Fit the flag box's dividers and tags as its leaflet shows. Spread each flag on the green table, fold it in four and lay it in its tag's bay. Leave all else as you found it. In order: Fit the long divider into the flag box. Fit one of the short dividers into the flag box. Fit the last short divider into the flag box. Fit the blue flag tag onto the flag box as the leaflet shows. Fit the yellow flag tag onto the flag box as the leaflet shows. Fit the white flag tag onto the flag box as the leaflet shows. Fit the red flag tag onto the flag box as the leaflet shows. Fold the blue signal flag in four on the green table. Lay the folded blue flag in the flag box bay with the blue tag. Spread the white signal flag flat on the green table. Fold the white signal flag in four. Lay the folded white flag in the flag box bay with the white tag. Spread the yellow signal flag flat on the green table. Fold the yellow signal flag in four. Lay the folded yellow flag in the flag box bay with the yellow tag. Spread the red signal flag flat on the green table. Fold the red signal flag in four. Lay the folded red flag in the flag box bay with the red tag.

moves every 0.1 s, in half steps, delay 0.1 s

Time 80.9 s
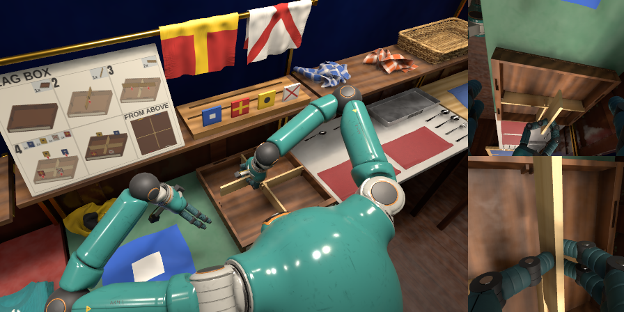C545 R516716430481592534455461580001t500500639i512519645m488519645e588636446 L471693384536586535434497575126t500575645i512426647m488426647e415674305

R493540509
R495530508
R498516505
hold
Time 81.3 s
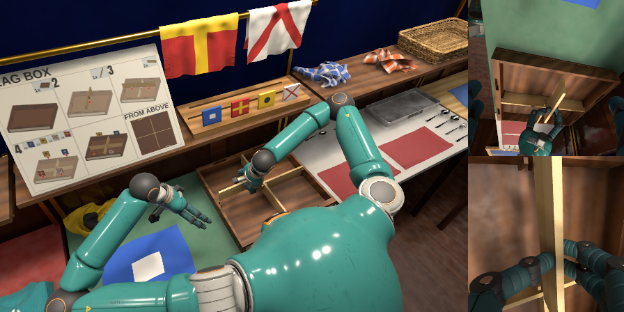C545 R515724432481592534455461580001t500500639i512519645m488519645e586641447 L471693384536586535434497575126t500575645i512426647m488426647e415674305

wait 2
R500500500
R501502502
R499502503498500501500
R499502503496500501500
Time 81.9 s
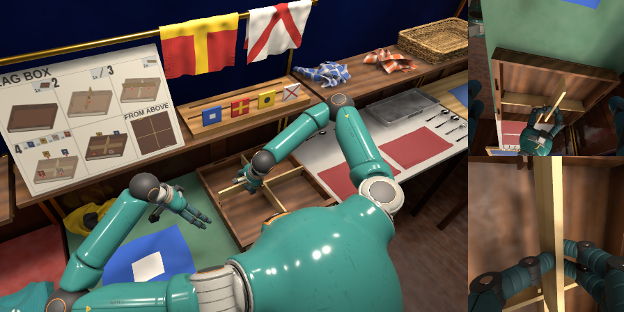C545 R515725432481592534455461580001t500500639i512519645m488519645e586641447 L471693384536586535434497575126t500575645i512426647m488426647e415674305

R501502502496498501500e506494500
R501504504496498500500
hold
R501504502496500501500
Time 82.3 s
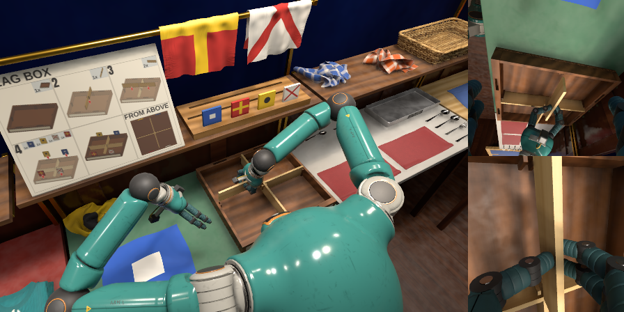C545 R515725433480593531454464581001t500500639i512519645m488519645e587640447 L471693384536586535434497575126t500575645i512426647m488426647e415674305

R501506502
R501510502
R500512500
R500512500
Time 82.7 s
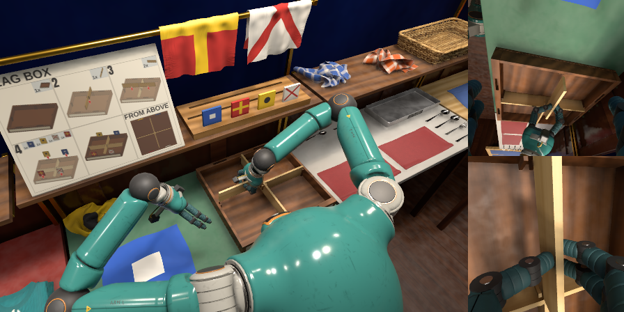C545 R515727433479593529454464582001t500500639i512519645m488519645e588642447 L471693384536586535434497575126t500575645i512426647m488426647e415674305

R500510500
R500510500
R500512500
R500512500
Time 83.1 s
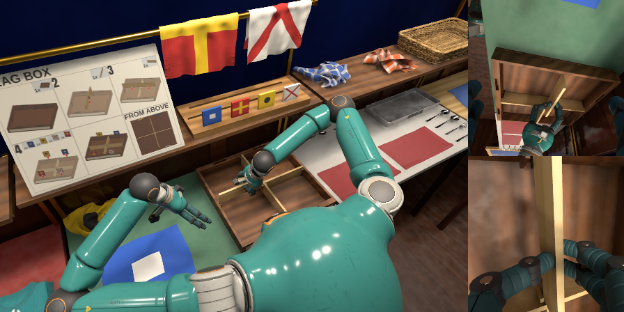C545 R515729433479593529454464581001t500500639i512519645m488519645e588644447 L471693384536586535434497575126t500575645i512426647m488426647e415674305

R500512500
R500510500
R500510500
R500512500
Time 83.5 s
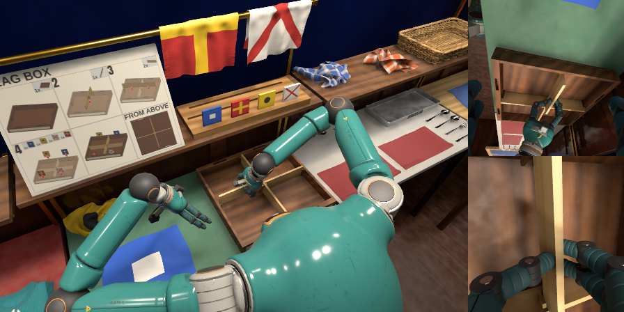C545 R515732433479593529454464582001t500500639i512519645m488519645e587645448 L471693384536586535434497575126t500575645i512426647m488426647e415674305

R500512500
R500510500
R500510500
R500512500
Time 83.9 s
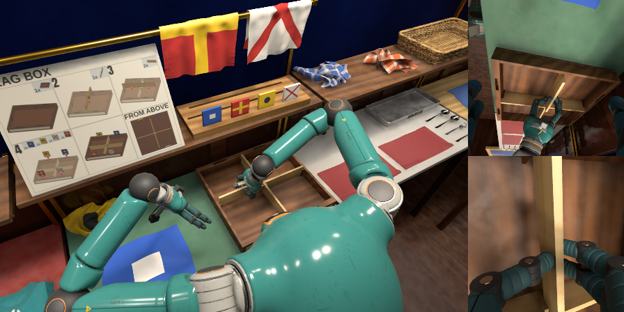C545 R515734433479593529454464582001t500500639i512519645m488519645e587647448 L471693384536586535434497575126t500575645i512426647m488426647e415674305

R500512500
R500510500
R500510500
R500512500
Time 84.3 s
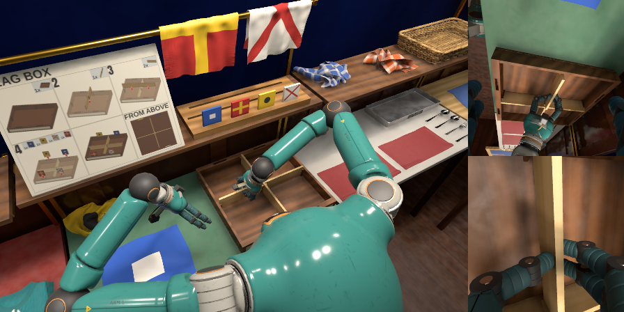C545 R515737433479593529454464582001t500500639i512519645m488519645e586649448 L471693384536586535434497575126t500575645i512426647m488426647e415674305

R500512500
R500510500
R500510500
R500510500
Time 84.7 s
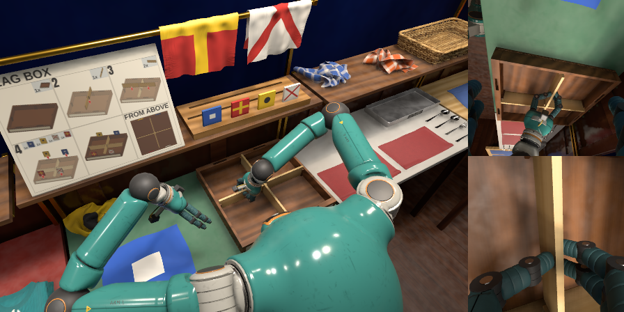C545 R515739433479593529454464581001t500500639i512519645m488519645e586651448 L471693384536586535434497575126t500575645i512426647m488426647e415674305

R500508500
R501508497
R500500500500500500500
hold
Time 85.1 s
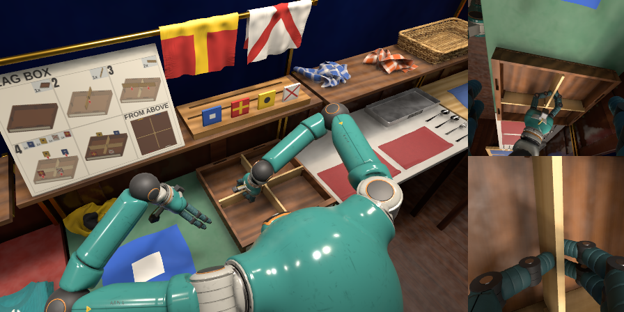C545 R515740433479593530455464581001t500501639i512519645m488519645e586651448 L471693383536586535434497575126t500575645i512426647m488426647e415674305

hold
hold
hold
hold
R502500499499500498500t500508495i500490496m500487495
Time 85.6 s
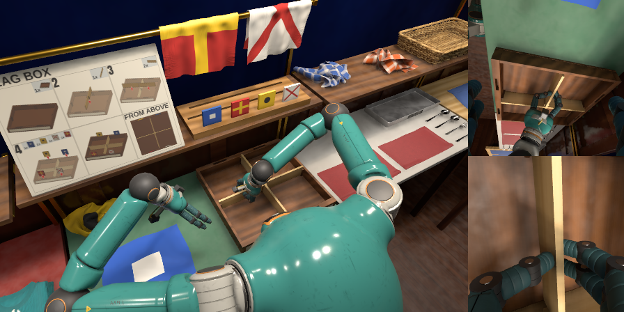C545 R515740433479593530454464581001t500501639i512519645m488519645e586651448 L471693384536586535434497575126t500575645i512426647m488426647e415674305

Rt500483505i500513500m500513500
Rt500480505i500512500m500512500
R500502500t500479505i500513500m500512500
Rt500492503i500513500m500514500
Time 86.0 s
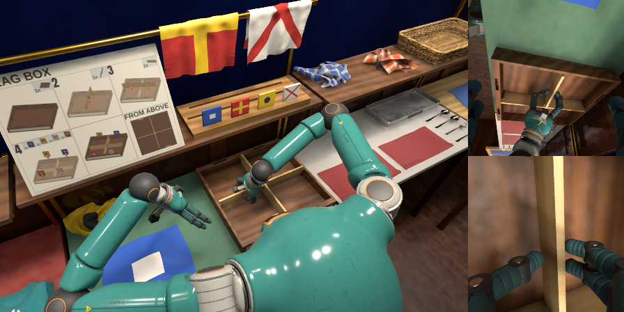C545 R515740433480593529454464581030t500483644i512530645m488529645e586651448 L471693384536586535434497575126t500575645i512426647m488426647e415674305

Rt500502501i500507501m500508501
Rt500506500i500503501m500504501
Rt500505500
hold
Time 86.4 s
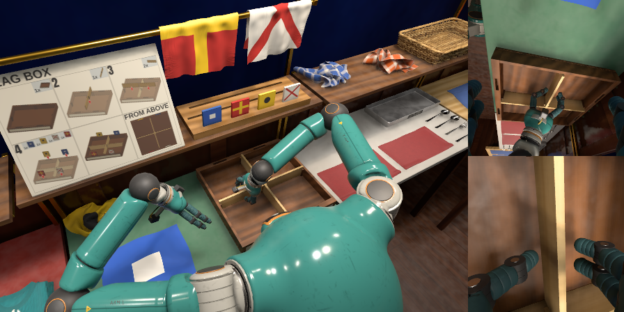C545 R515740433480593529454465581035t500485645i512537646m488537646e586651448 L471692384536586535434497575126t500575645i512426647m488426647e415674305

hold
hold
R500478500
R499456498
R500436494
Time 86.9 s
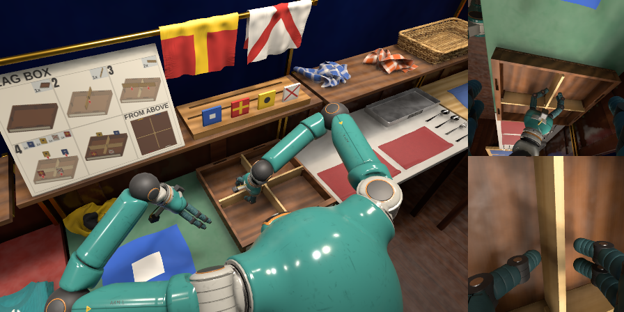C545 R515737433480593529454465582033t500486645i512536646m488537646e587648448 L471693384536586535434497575126t500575645i512426647m488426647e415674305

R502426489
R503420480502502499500e503444490
R503418469502504499500e497440486
R503416463502504499500e494442485
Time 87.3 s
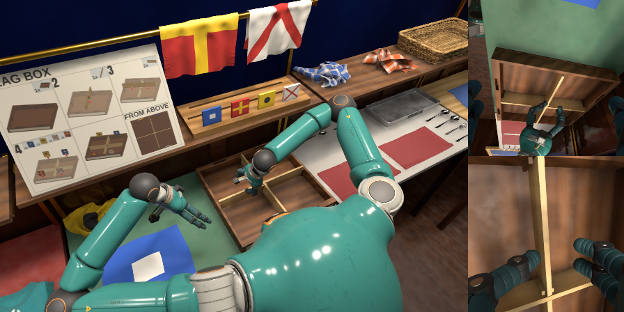C545 R516721430480593531455464582033t500486645i512536646m488537646e588637446 L471693384536586535434497575126t500575645i512426647m488426647e415674305

R503418463502504499500e494446483
R502420465e495450482
R497412471502502499500e501444480
R497414475e503448480
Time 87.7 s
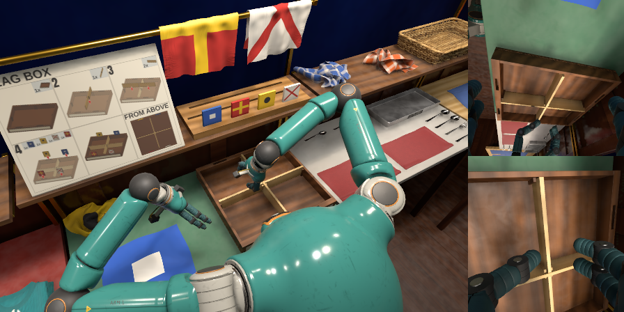C545 R516703422481593532457463582033t500486645i512536646m488537646e587625442 L471692384536586535434497575126t500575645i512426647m488426647e415674305

R497412480e504450477
R495412482
R494412483
R492410484
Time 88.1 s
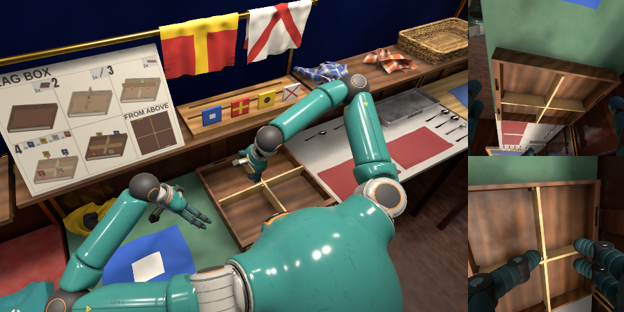C545 R515684418482593533457462582033t500486645i512536646m488537646e589615438 L471693384536586535434497575126t500575645i512426647m488426647e415674305

R489412487503500501500
R484412493506500504500
R480414497508500505500e498460473
R477414500508500505500e495460470
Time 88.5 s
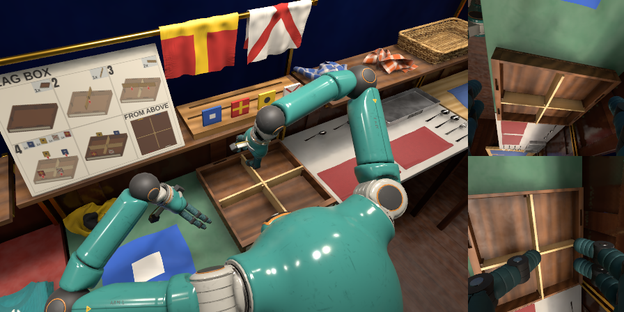C545 R512664416480591535458459581033t500486645i512536646m488537646e589607432 L471693384536586535434497575126t500575645i512426647m488426647e415674305

R475414501508500505500
R474416504510500505500
R472416506511500506500
R463426516514500508500
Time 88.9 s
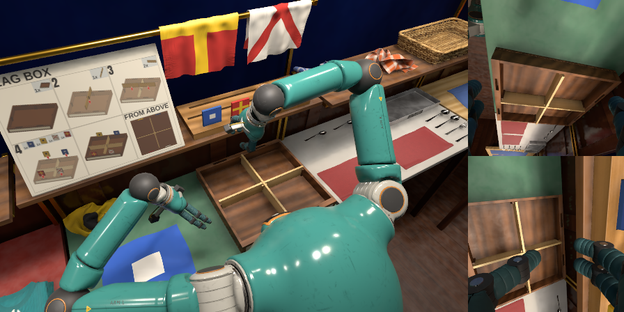C545 R506643416476587542460451578033t500486645i512536646m488537646e586600427 L471692384536586535434497575126t500575645i512426647m488426647e415674305

R455436528514500509500
R448448537516500509500
R446458544516500509500e472490483
R450478547514500508500e475498490
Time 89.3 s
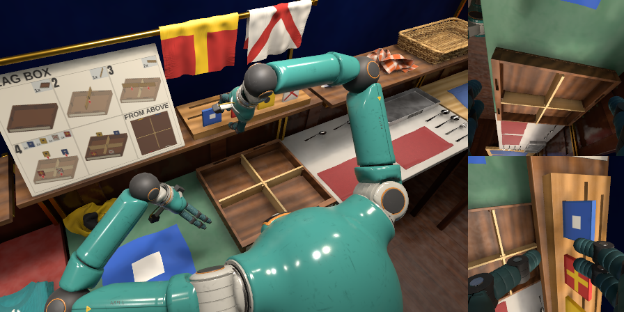C545 R497632423472582550463442573033t500486645i512536646m488537646e580598423 L471693384536586535434497575126t500575645i512426647m488426647e415674305

R457494549509500507500e479508502
R466508545506500504500e483512506
R474510534505500502500
R486508518
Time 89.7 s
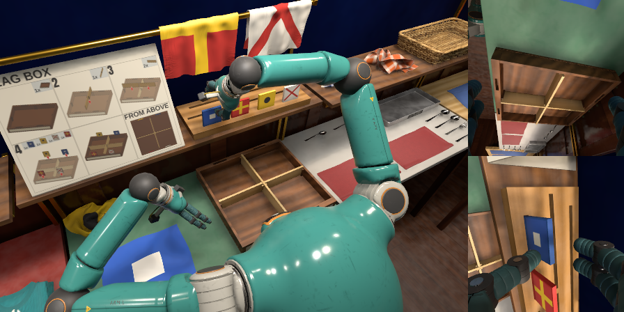C545 R488631433469577555465437569033t500486645i512536646m488537646e576600423 L471692384536586535434497575126t500575645i512426647m488426647e415674305

hold
hold
hold
Rt500510497
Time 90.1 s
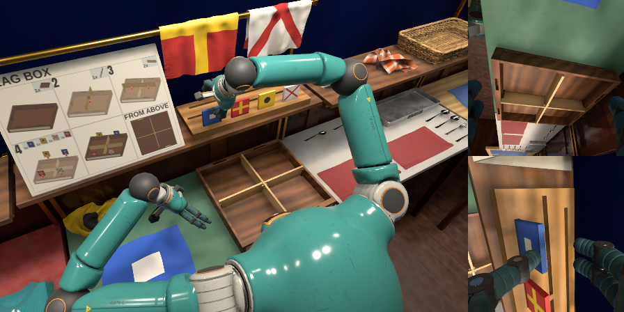C545 R487632434469577556465436568033t500486645i512536646m488537646e576600423 L471692384536586535434497575126t500575645i512426647m488426647e415674305

Rt500524487
Rt500522488
hold
hold
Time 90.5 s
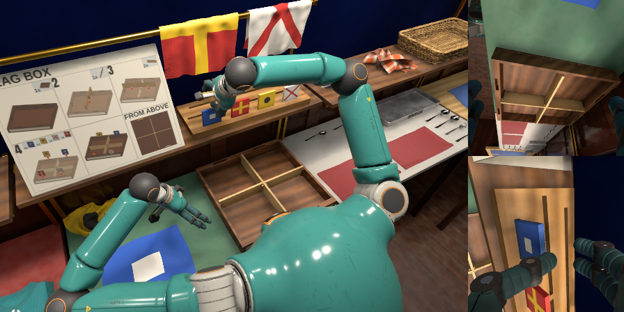C545 R487632434469577556465436568012t500508635i512536646m488537646e576600423 L471693384536586535434497575126t500575645i512426647m488426647e415674305

hold
hold
hold
Rt500501496
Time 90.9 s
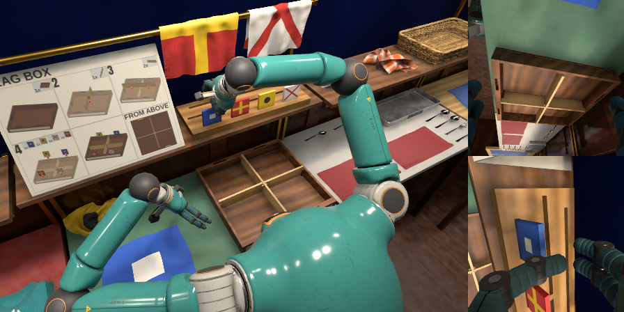C545 R487632434469577556465436568009t500510633i512536646m488537646e576600423 L471693384536586535434497575126t500575645i512426647m488426647e415674305

Rt500501497
Rt500501497
Rt500501496
hold
R500506500t500501496
R502514499t500501498
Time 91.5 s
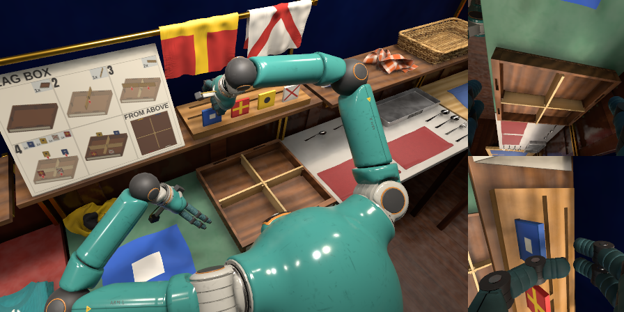C545 R487632434469577556465436568007t500513626i512536646m488537646e576600423 L471692384536586535434497575126t500575645i512426647m488426647e415674305

R502522499
R503526497
R501530497t500500501
R502530499
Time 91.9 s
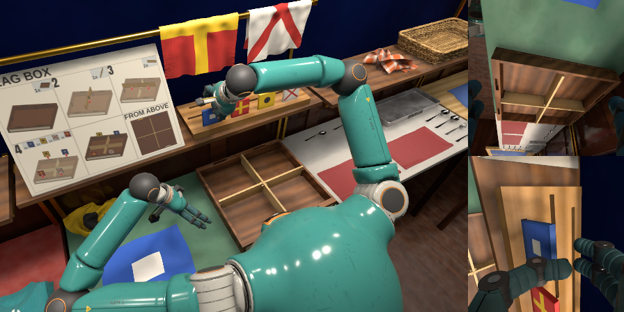C545 R487639433469577556465436568006t500513625i512536646m488537646e576602425 L471693384536586535434497575126t500575645i512426647m488426647e415674305

R500528500
R500526500t500500498
R500524500t500500497
R500516500
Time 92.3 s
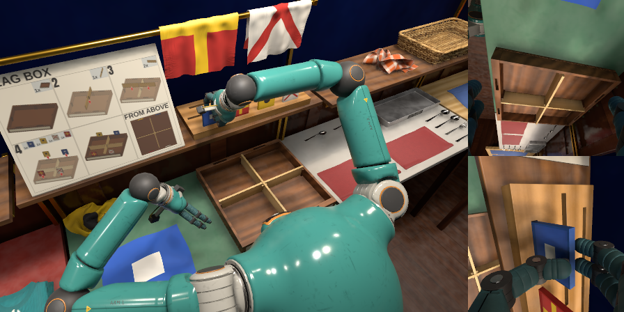C545 R487643433469577556465436568006t500513624i512536646m488537646e576604427 L471693384536586535434497575126t500575645i512426647m488426647e415674305

hold
R500502500
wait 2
Rt500501499i500492500m500491500
Rt500501500i500491503m500491503
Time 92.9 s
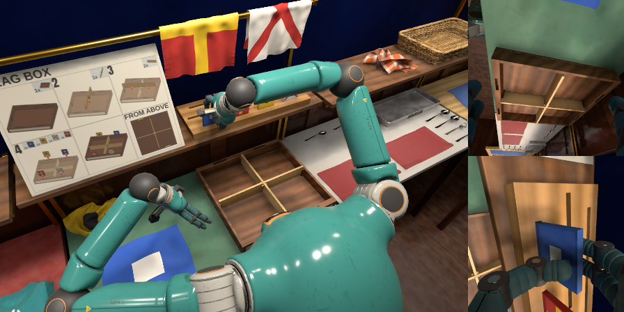C545 R487644433469577556465436568004t500513622i512535646m488535646e576604427 L471693384536586535434497575126t500575645i512426647m488426647e415674305

Rt500501501i500489501m500488501
Ri500487500m500487500
Rt500500501i500485498m500485498
Rt500501498i500485498m500484497
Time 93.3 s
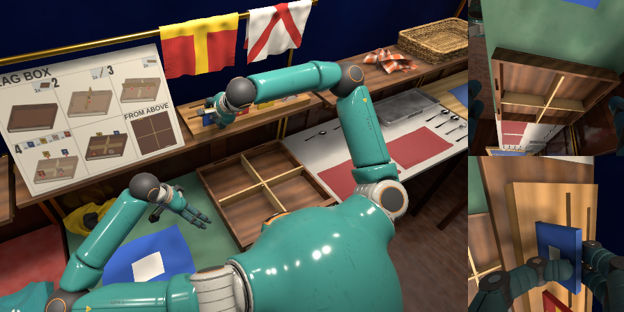C545 R487644434468576556465436568000t500513624i512525648m488525648e576604427 L471692384536586535434497575126t500575645i512426647m488426647e415674305

Rt500500497i500484497m500484496
Rt500499497
Rt500500497i500487496
Rt500503495
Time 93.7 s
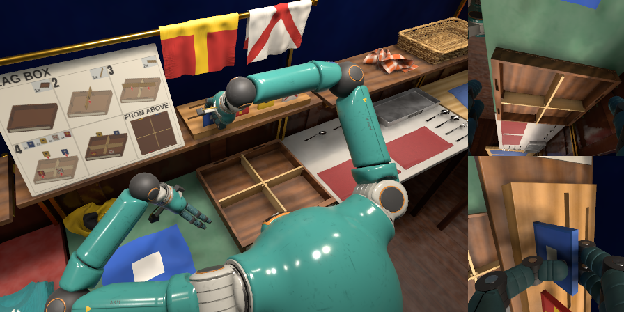C545 R487644434468576556465435568000t500509623i512520648m488521648e576604427 L471693384536586535434497575126t500575645i512426647m488426647e415674305

Rt500506493
hold
Rt500501505
Rt500498508
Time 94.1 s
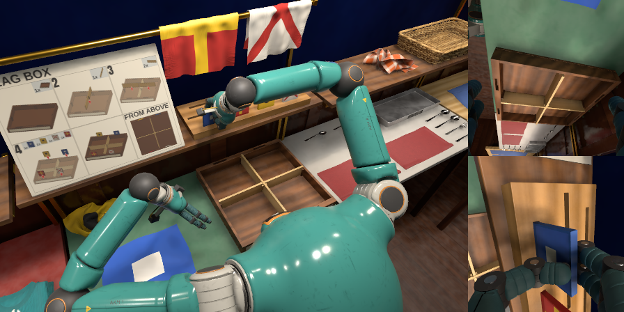C545 R487644434468576557466435568000t500512618i512520648m488520648e576604427 L471693384536586535434497575126t500575645i512426647m488426647e415674305

Rt500496511
Rt500494512
Rt500494512
Rt500495510
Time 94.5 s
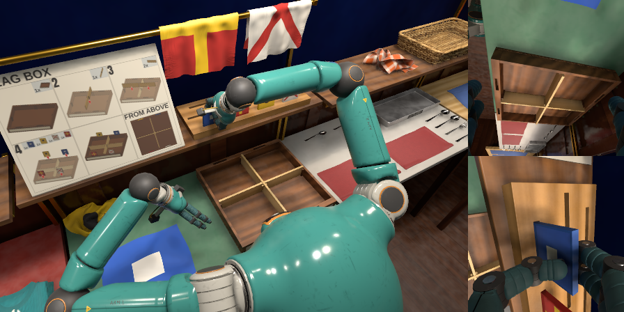C545 R487644434468576556465435568000t500508627i512521649m488522649e576604427 L471693384536586535434497575126t500575645i512426647m488426647e415674305

hold
hold
hold
hold
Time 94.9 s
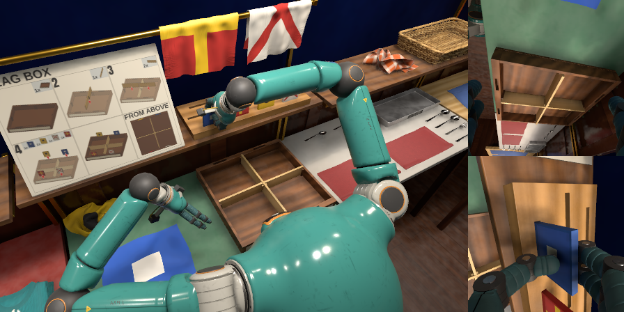C545 R487644433468576556465436568001t500504633i512522649m488522649e576604427 L471693384536586535434497575126t500575645i512426647m488426647e415674305

R500484500
R502466499
R513454489500500500500t500505503
R526458477497500499500t500510501
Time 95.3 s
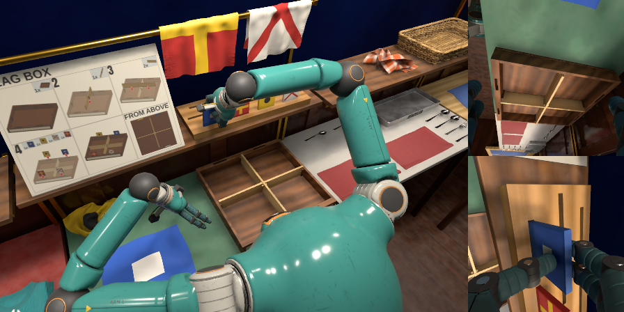C545 R488638433469577556465436568000t500502637i512519648m488518648e577602426 L471692384536586535434497575126t500575645i512426647m488426647e415674305

R541474467495500498500t500511500e529480491
R554488458494500496500t500513497e540480493
R561498457494500496500e544486498
R561510464492498495500t500509495
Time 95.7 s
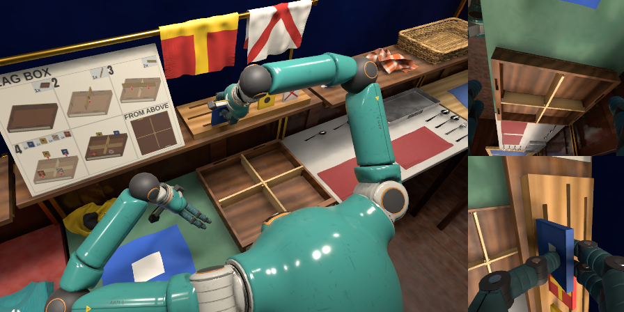C545 R499635425470579553464439571000t500507640i512524649m488524649e584598424 L471693384536586535434497575126t500575645i512426647m488426647e415674305

R556532478492498495500
R552552495492500495500
R548562503491500493500
R548562503492500495500
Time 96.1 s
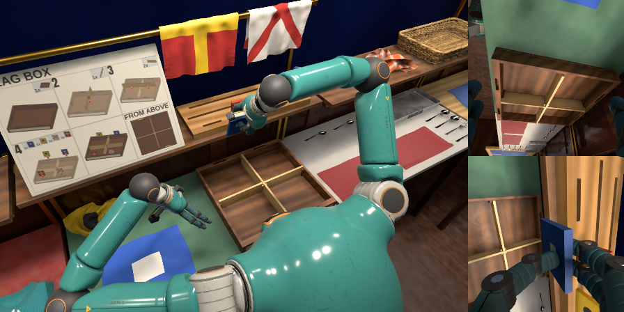C545 R511644422473584548461445574001t500505641i512524649m488524649e593602429 L471693384536586535434497575126t500575645i512426647m488426647e415674305

R549562505492500495500
R548564507494500496500e541524518
R543566516497500497500e544522515
R541564523e543528516
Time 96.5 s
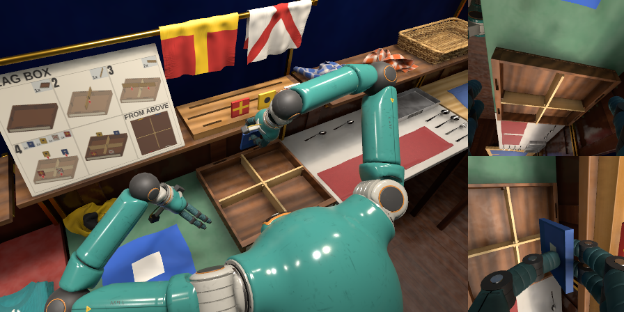C545 R521658424475586544459449576001t500506640i512524649m488524649e602607433 L471692384536586535434497575126t500575645i512426647m488426647e415674305

R541566527
R538564526
R538566526
R539566528
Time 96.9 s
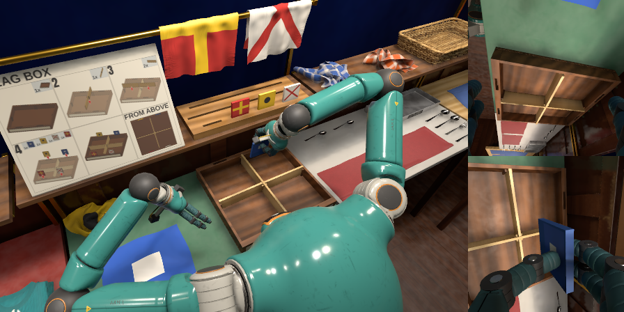C545 R529672429475586544459450576001t500505641i512524649m488523649e611615436 L471692384536586535434497575126t500575645i512426647m488426647e415674305

R539564528
R539564528
R536564531
R531562535e537534503
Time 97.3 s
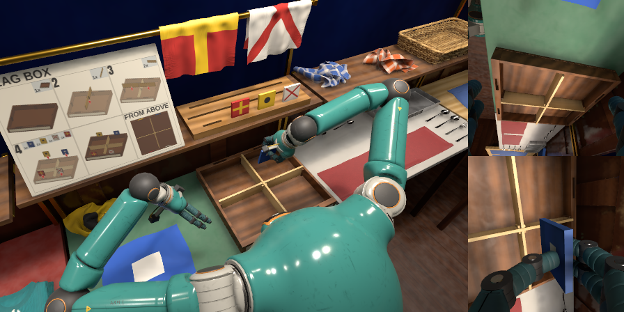C545 R537686436475586544459450576000t500506641i512524649m488524649e621624438 L471692384536586535434497575126t500575645i512426647m488426647e415674305

R520556546504500500500e531528503
R513552555508500503500
R509552563508500503500
R507548564508500503500
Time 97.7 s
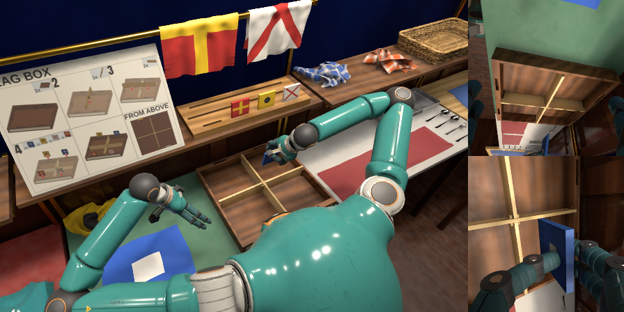C545 R541698447474584547460446574001t500505641i512524649m488523649e627631439 L471693384536586535434497575126t500575645i512426647m488426647e415674305

R507550564508500503500
R507548562508500503500
R505546558508500503500
R505540552508500503500
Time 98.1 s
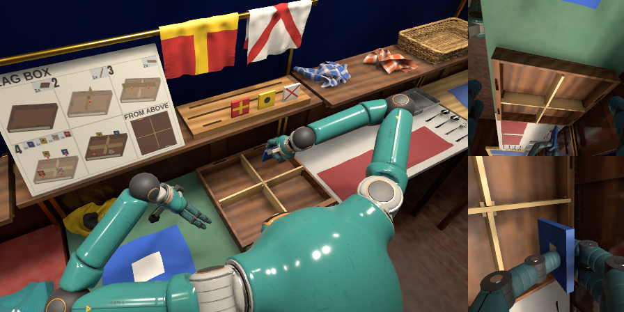C545 R542708460472581551461441571000t500507640i512524649m488524649e629638440 L471692384536586535434497575126t500575645i512426647m488426647e415674305

R505532541506500504500
R503524531
R502512516503498501500
hold
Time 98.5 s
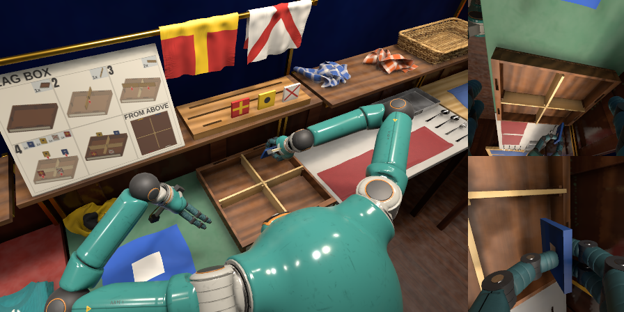C545 R543714467470579553461439569001t500506641i512524649m488523649e631641440 L471693384536586535434497575126t500575645i512426647m488426647e415674305

R500500500
hold
hold
Re504510500
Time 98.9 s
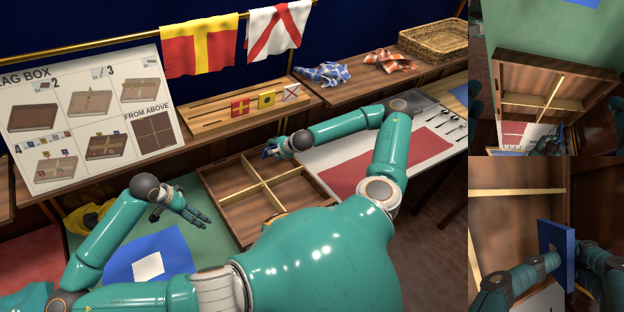C545 R543714467470579554461438569001t500505641i512524649m488523649e631641440 L471693384536586535434497575126t500575645i512426647m488426647e415674305

Re509528501
Re513540501
Re513544501
Re511544500
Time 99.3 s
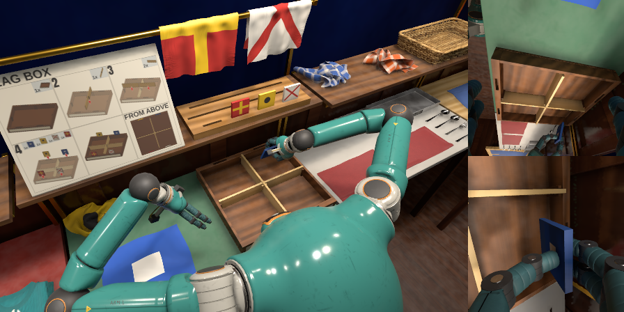C545 R543714467470579553461439569001t500506641i512524649m488523649e633649440 L471693384536586535434497575126t500575645i512426647m488426647e415674305

Re510544498
Re508546499
Re508550499
Re506552498
